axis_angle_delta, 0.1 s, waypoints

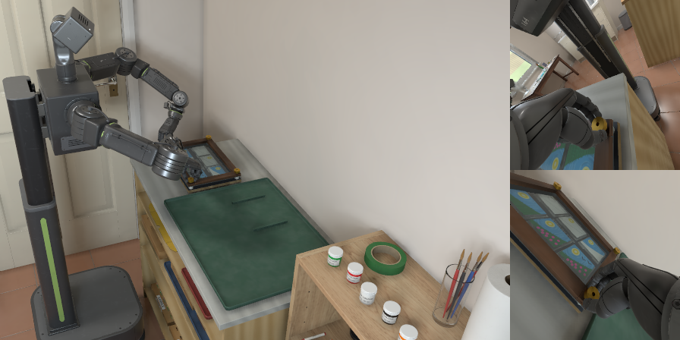R 442 -151 895, -2 0 -100, 99 13 -2, 16, tips 14 25 104, 20 53 105, 5 55 104, -8 36 47, -18 35 42. L 441 159 897, 0 0 -100, 84 55 0, 18, tips 12 -24 104, 19 -54 105, 5 -54 104, -8 -36 47, -18 -35 43. Base. Camera -143 -1773 2000, 40 75 -52, 90 -44 6

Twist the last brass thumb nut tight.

right position: 0.1 0.3 0.2; rotation: 0.04 -0.02 -1.00 17.8; gripper: 0.1; thumb: 0.2 1.9 -0.7; index: -0.2 -0.8 -0.2; middle: 0.0 -0.7 -0.2; ring: 0.0 0.0 0.0; little: 0.0 0.0 0.0
left position: 0.0 0.0 -0.1; rotation: 0.02 0.04 -1.00 9.4; gripper: 0.2; thumb: 0.2 -2.2 -0.8; index: -0.1 1.0 -0.3; middle: -0.1 1.0 -0.4; ring: 0.0 0.0 0.0; little: 0.0 0.0 0.0
base: 0.0 0.0 0.0
